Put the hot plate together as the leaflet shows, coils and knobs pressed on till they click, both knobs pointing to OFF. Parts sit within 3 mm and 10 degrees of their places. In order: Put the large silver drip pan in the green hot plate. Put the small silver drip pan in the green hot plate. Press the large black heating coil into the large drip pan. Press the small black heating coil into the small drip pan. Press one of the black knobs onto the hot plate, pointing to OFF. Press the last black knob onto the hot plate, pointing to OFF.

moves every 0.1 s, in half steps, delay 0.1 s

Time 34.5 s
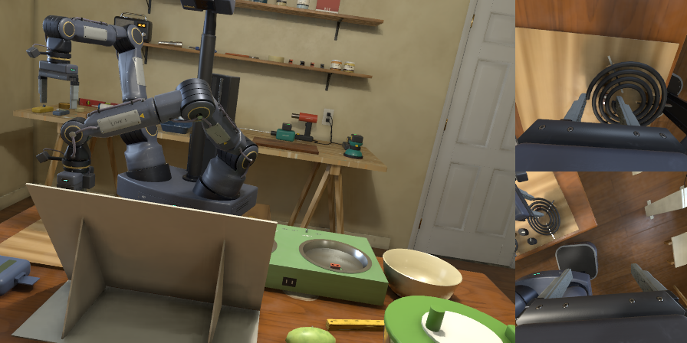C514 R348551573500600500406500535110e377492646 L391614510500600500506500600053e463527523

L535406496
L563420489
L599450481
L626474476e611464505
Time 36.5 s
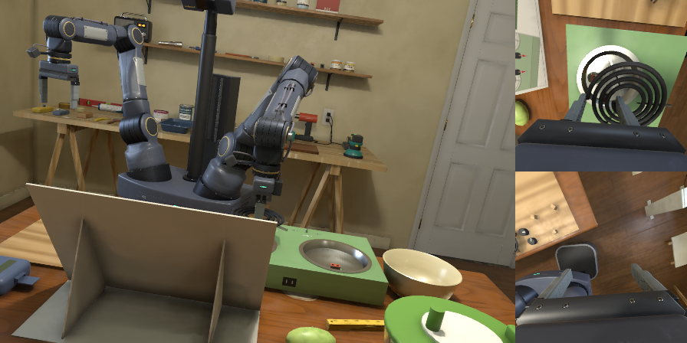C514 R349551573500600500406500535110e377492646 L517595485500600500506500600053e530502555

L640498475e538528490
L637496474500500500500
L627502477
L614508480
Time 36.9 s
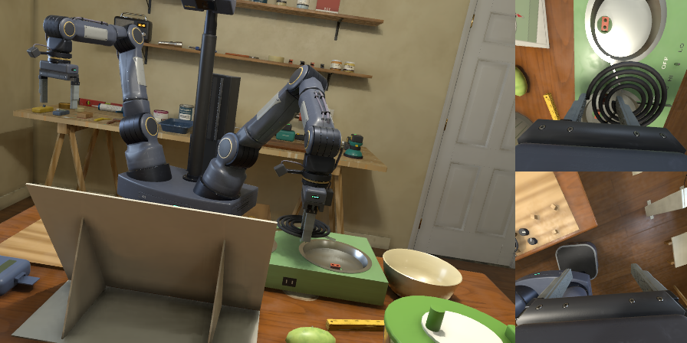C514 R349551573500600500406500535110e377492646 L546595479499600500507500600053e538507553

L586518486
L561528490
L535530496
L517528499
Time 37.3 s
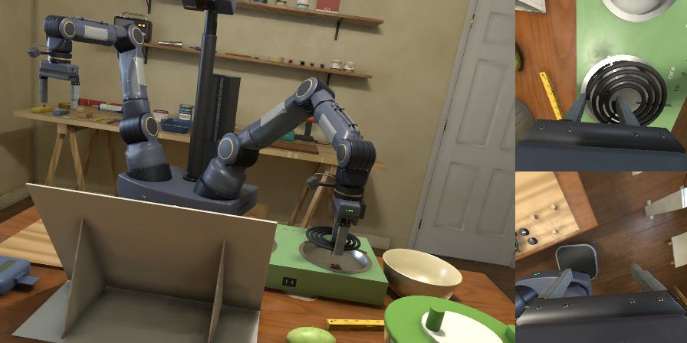C514 R349551573500600500406500535110e377492646 L563600476500600500506500600053e544515549

L503514500
hold
hold
hold
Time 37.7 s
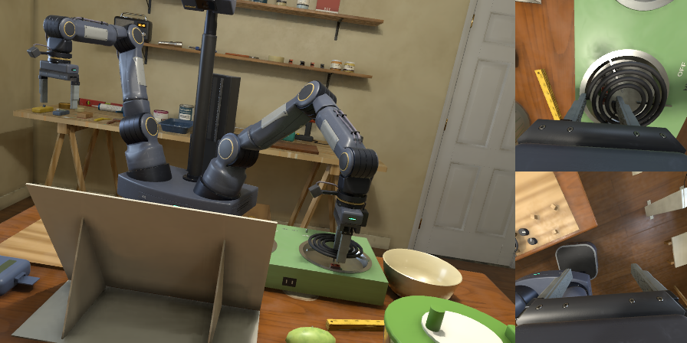C514 R349551573500600500406500535110e377492646 L564603476500600500506500600053e545517547

L500496503
hold
L498496504
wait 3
L500498503502498499500
L498500501502496499500
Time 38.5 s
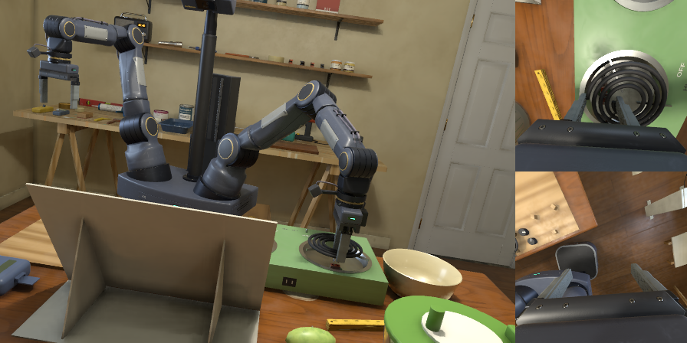C514 R349551573500600500406500535110e377492646 L564603476500600500506500600053e545517547

L498504501
L500506503500498500500
L500508503
L500510503
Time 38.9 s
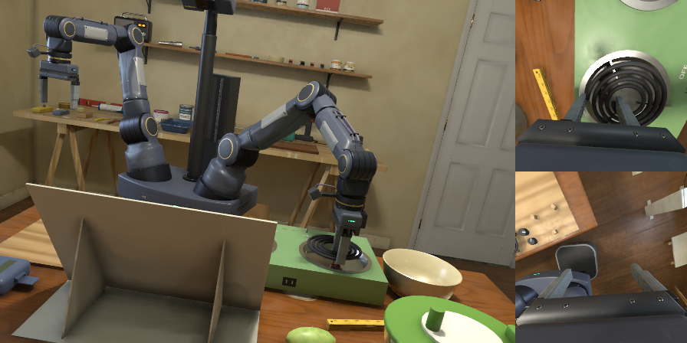C514 R349551573500600500406500535110e377492646 L564605476500600500504500600053e545518547

L498510504
L498508504
L500508503
L500508503
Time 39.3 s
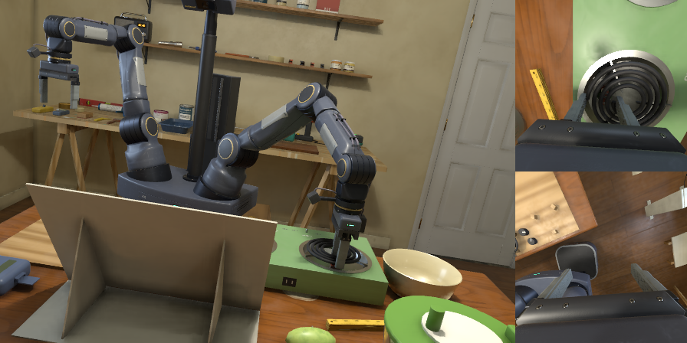C514 R349551573500600500406500535110e377492646 L564607476500600500504500600053e546519546

L500512503
L498516504
L500498503
hold
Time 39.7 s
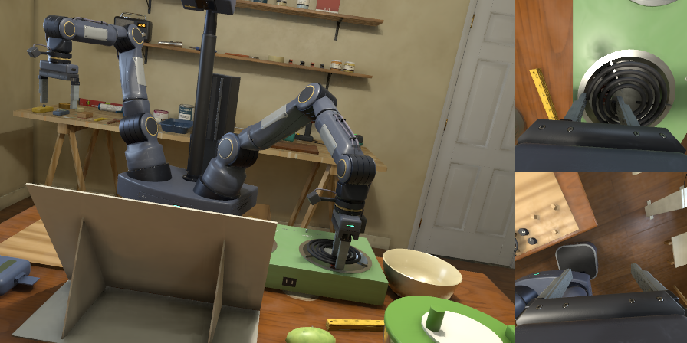C514 R348551573500600500406500535110e377492646 L564607476501600500504500600053e546519546

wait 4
L498496504
hold
hold
hold
L500496503
hold
hold
hold
L500498503500500500515
L500498503500500500514
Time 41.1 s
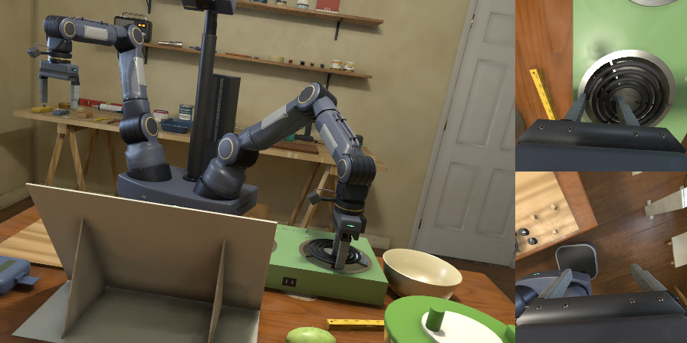C514 R349551573500600500406500535110e377492646 L564607476500600500504500600053e546519546

hold
hold
hold
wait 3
L497484502
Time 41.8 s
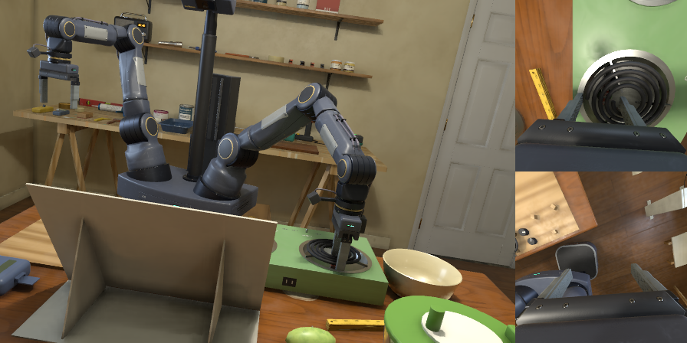C514 R349551573500600500406500535110e377492646 L564607476500600500504500600067e546519546

L497468502
L491454505
L479452509500500500489
L448458521
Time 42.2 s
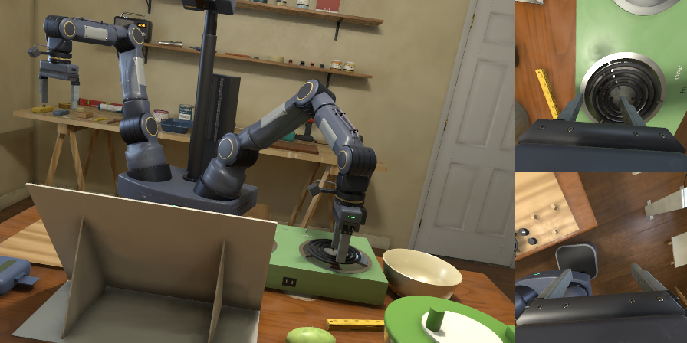C514 R349551573500600500406500535110e377492646 L563601476500600500504500600067e544517547

L415472531
L388484539
L371492542
L362496547500502500500
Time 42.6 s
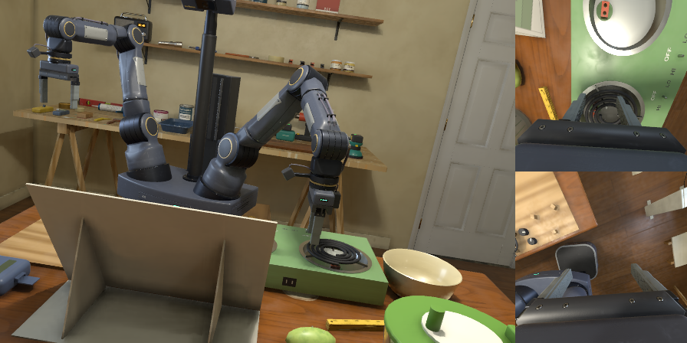C514 R349551573500600500406500535110e377492646 L544596483501600500504500600056e538508553

L364498547
L366498546
L363498546
L363498546
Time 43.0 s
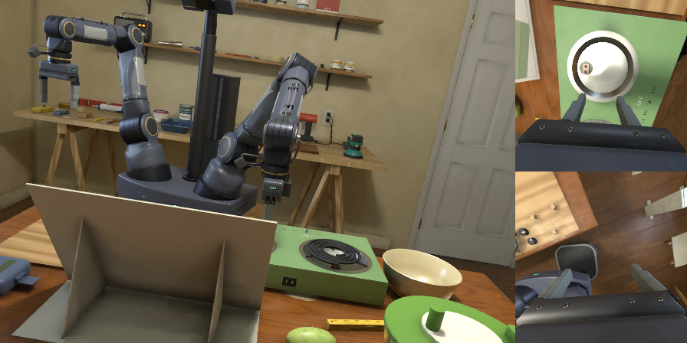C514 R349551573500600500406500535110e377492646 L516596492501600500505500600056e530500559

L364498547501502502500
L366498546e488500484
L363500546
L365502545
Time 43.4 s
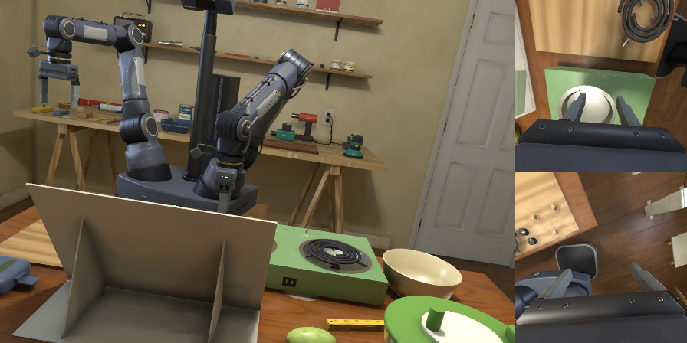C514 R349551573500600500406500535110e377492646 L487596501501600500506500600056e525498558

L368504545
L374516543
L393530538
L415550531501502502500
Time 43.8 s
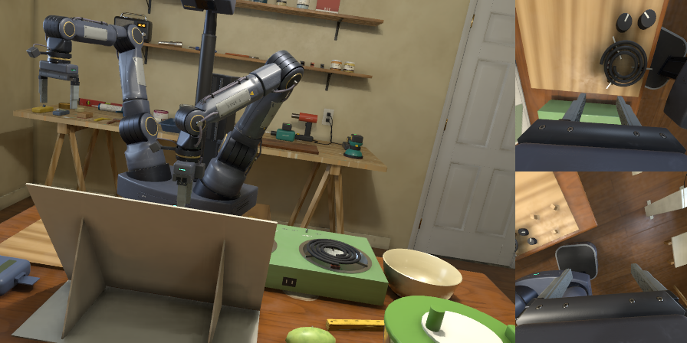C514 R348551573500600500406500535110e377492646 L461598510501600500506500600056e519500548

L443560521
L471556512
L489538506
L498518501
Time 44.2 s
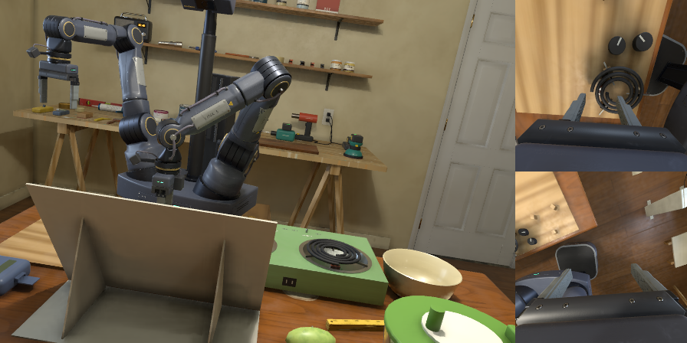C514 R348551573500600500406500535110e377492646 L450610513501600501507499600056e510506536

L501506502498500501500
hold
hold
hold
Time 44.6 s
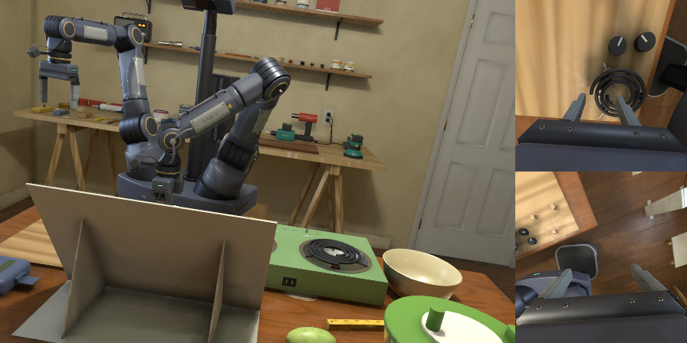C514 R348551573500600500406500535110e377492646 L450611513500600500507500600056e509507535

hold
L502500499
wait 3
L501504502
L501512502
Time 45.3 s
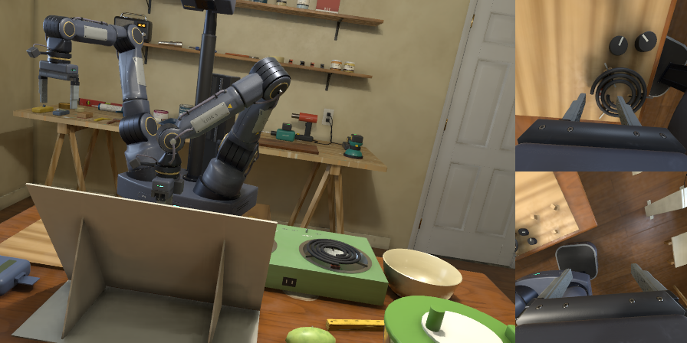C514 R348551573500600500406500535110e377492646 L450611513500600500507500600056e509507535

L500522500
L500526500
L500522500
L503516500
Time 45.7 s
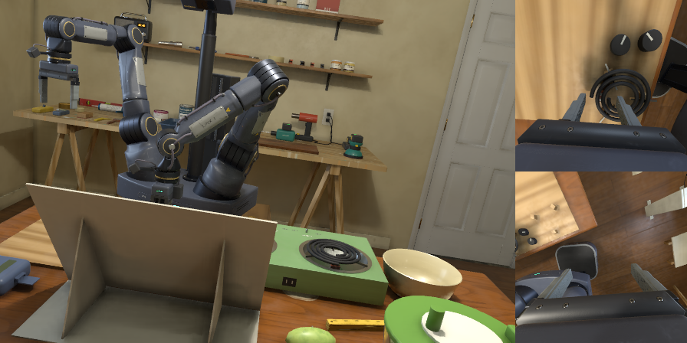C514 R348551573500600500406500535110e377492646 L450616513500600500507500600056e508508532

hold
L501502502
hold
L501500502500500500460
L501500502500500500460
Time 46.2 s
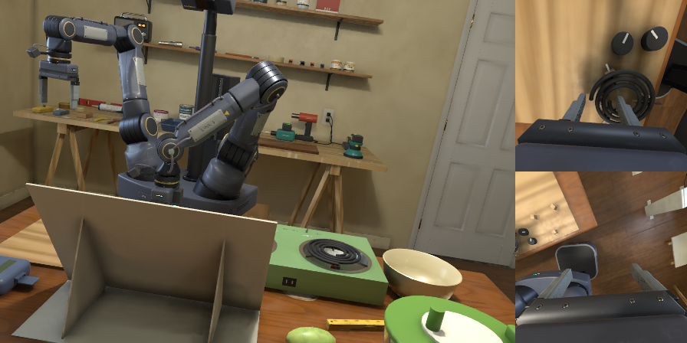C514 R348551573500600500406500535110e377492646 L450618513500600500507500600056e508509531

L501498502500500500460
L501498502500500500460
L501498502500500500460
hold
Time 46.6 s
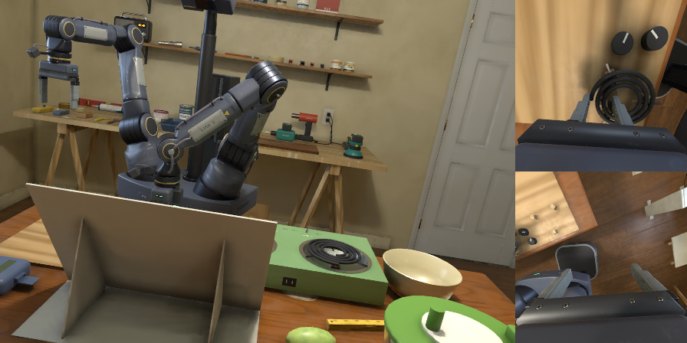C514 R348551573500600500406500535110e377492646 L450618513500600500507500600040e508509531

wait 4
L498486501e508500504
L500468500e514492512
L503442500
L506420498
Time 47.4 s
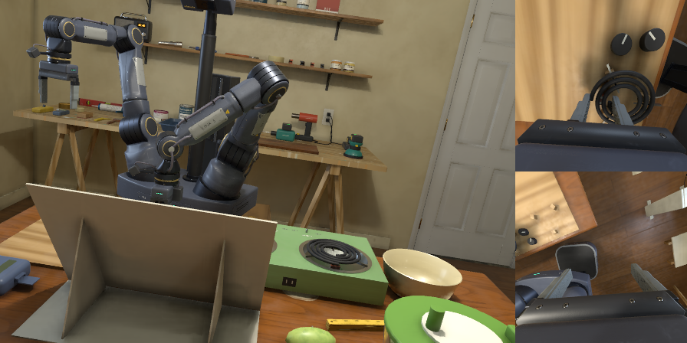C514 R348551573500600500406500535110e377492646 L450615513500600500507500600039e509509532

L524412489
L547418476
L576446461
L601472447
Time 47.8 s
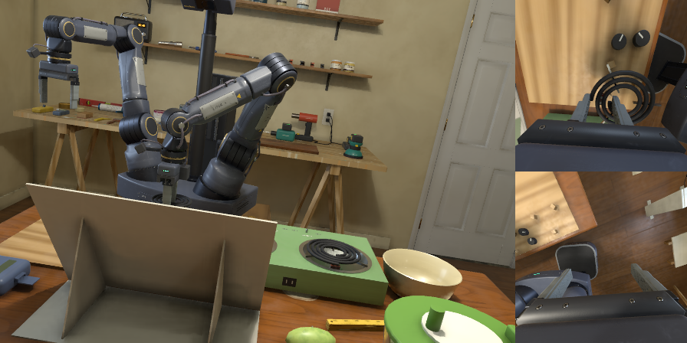C514 R348551573500600500406500535110e377492646 L455599510500600500507500600039e515502543

L617488439
L625494436
L622498438
L622500435
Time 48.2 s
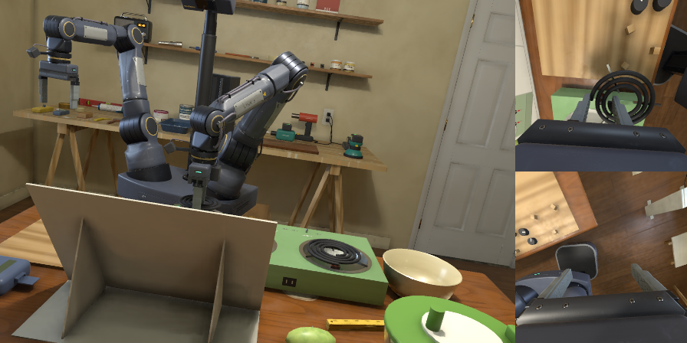C514 R349551573500600500406500535110e377492646 L477595498500600500507500600039e523501551

L613504440e531518494
L597510449
L573520463
L549528475
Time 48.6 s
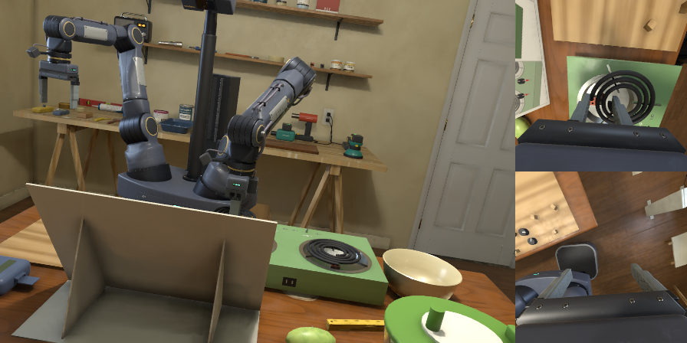C514 R349551573500600500406500535110e377492646 L501596485500600500507500600039e529504550

L527532486
L514528495
L503516500
hold
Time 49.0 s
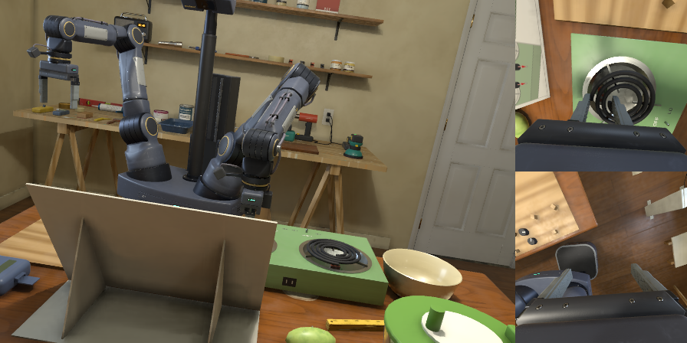C514 R349551573500600500406500535110e377492646 L508603481500600500507500600039e531507547

hold
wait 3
L498496504
hold
hold
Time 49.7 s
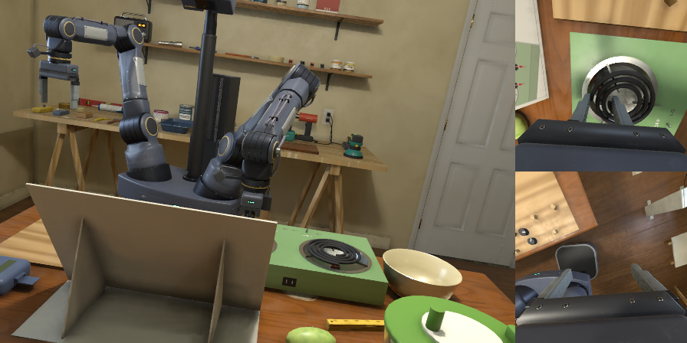C514 R349551573500600500406500535110e377492646 L508603482500600500507500600039e531507546

hold
L501498502
L503502500500496500500
L502506499500494500500
L500508500
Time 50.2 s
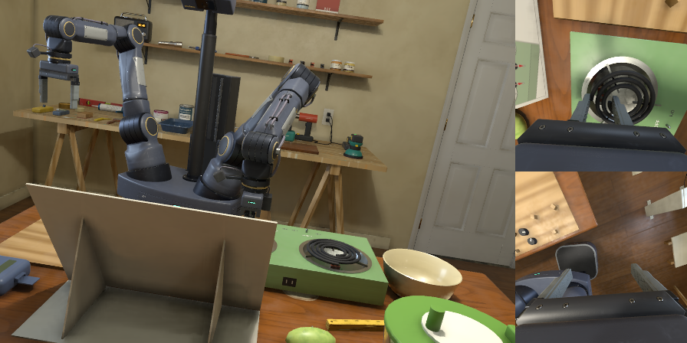C514 R349551573500600500406500535110e377492646 L508604481500600500505500600039e531507546

L501508502
L500508503
L500510503
L500510503
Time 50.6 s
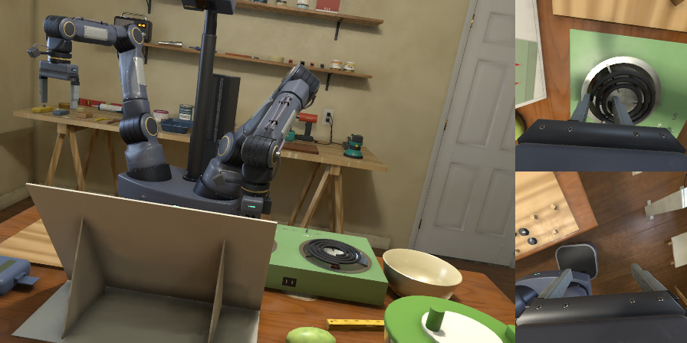C514 R349551573500600500406500535110e377492646 L508606481500600500504500600039e532508545

L501508502
L501508502
L501510502
L501514502
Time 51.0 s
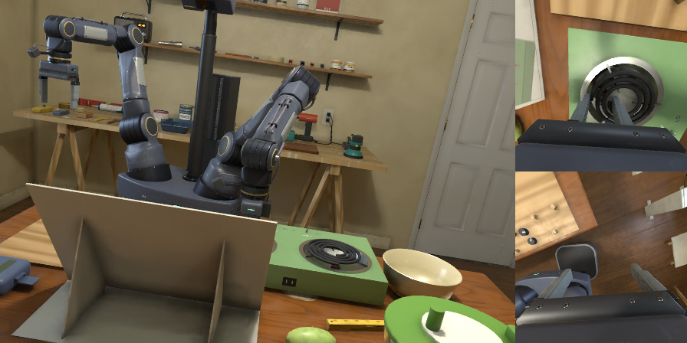C514 R349551573500600500406500535110e377492646 L508608481500600500504500600039e532509544

L501498502
hold
hold
hold
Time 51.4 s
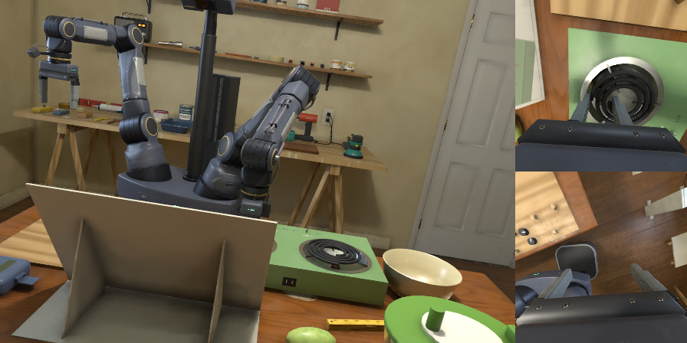C514 R349551573500600500406500535110e377492646 L508608481500600500504500600039e532509544

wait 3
L501496502
hold
hold
L500496503500500500515
L500496503500500500514
hold
hold
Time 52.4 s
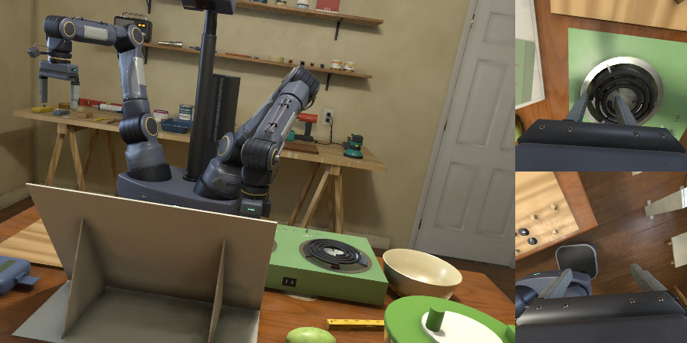C514 R349551573500600500406500535110e377492646 L508607481500600500504500600054e532509544

hold
L500500500
hold
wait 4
L500484503
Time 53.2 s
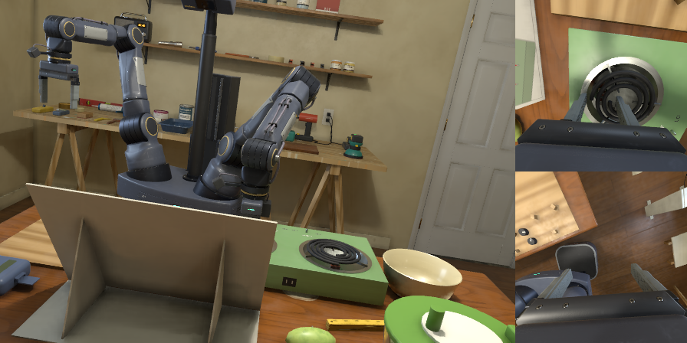C514 R349551573500600500406500535110e377492646 L508607481500600500504500600053e532509544

L500470503
L494456505500498500500
L483452514500494500500
L453460531500486500500
